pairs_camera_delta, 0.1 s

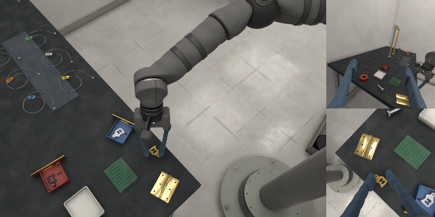R -29 134 801, 1 78 62, -100 3 -2, 29. L 68 296 437, -93 -28 23, 36 -81 46, 124. Camera 799, 0 -49 -87

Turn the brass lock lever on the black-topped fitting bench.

R: position x=+3 y=+4 z=+3 rotation rx=+0.4 ry=-0.9 rz=-1.5 | L: position x=+0 y=+0 z=+0
